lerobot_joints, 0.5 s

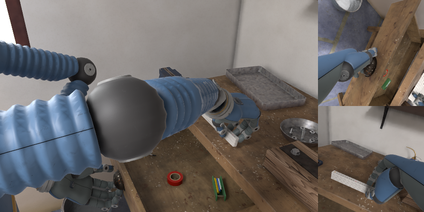R joints 99 -3 59 62 -111 -30 83, 867 215 216, 10 31 -94, 97 20 16, 13, tips 27 53 198, 37 93 199, 7 91 199, -22 89 193. L joints 67 31 38 133 -22 107 103, 473 197 81, 96 -27 10, -19 -35 92, 0, tips 106 -152 127, 41 -129 168, 8 -136 177, -24 -126 169. Torso joints 274. Camera 447 -559 798, 19 85 -50, 98 -22 -1
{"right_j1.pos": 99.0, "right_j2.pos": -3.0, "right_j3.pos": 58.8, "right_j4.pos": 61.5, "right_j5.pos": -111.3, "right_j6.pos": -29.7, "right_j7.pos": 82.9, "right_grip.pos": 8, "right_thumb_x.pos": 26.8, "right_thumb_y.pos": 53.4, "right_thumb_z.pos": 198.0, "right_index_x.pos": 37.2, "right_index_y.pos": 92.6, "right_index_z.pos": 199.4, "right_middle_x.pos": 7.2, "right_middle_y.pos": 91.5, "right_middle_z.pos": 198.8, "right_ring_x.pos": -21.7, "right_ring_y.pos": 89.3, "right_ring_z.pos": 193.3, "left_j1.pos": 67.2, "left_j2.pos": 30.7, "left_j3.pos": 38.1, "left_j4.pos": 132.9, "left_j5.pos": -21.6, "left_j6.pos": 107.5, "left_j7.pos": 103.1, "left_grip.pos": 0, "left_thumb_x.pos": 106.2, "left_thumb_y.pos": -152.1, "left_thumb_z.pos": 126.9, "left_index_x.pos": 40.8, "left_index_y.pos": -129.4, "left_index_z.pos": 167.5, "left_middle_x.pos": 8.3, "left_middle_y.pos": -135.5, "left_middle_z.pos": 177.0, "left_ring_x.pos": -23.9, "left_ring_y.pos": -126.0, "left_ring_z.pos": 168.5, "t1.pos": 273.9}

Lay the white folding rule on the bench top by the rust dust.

{"right_j1.pos": 98.3, "right_j2.pos": -1.5, "right_j3.pos": 58.6, "right_j4.pos": 66.7, "right_j5.pos": -129.3, "right_j6.pos": -30.6, "right_j7.pos": 97.9, "right_grip.pos": 0, "right_thumb_x.pos": 27.7, "right_thumb_y.pos": 72.1, "right_thumb_z.pos": 192.3, "right_index_x.pos": 36.8, "right_index_y.pos": 82.6, "right_index_z.pos": 196.2, "right_middle_x.pos": 7.2, "right_middle_y.pos": 90.1, "right_middle_z.pos": 198.4, "right_ring_x.pos": -22.3, "right_ring_y.pos": 87.3, "right_ring_z.pos": 192.9, "left_j1.pos": 66.7, "left_j2.pos": 30.7, "left_j3.pos": 38.9, "left_j4.pos": 133.4, "left_j5.pos": -20.6, "left_j6.pos": 107.7, "left_j7.pos": 103.3, "left_grip.pos": 0, "left_thumb_x.pos": 106.2, "left_thumb_y.pos": -152.3, "left_thumb_z.pos": 127.5, "left_index_x.pos": 40.8, "left_index_y.pos": -127.4, "left_index_z.pos": 166.5, "left_middle_x.pos": 8.3, "left_middle_y.pos": -135.1, "left_middle_z.pos": 176.9, "left_ring_x.pos": -23.9, "left_ring_y.pos": -125.9, "left_ring_z.pos": 168.5, "t1.pos": 273.9}
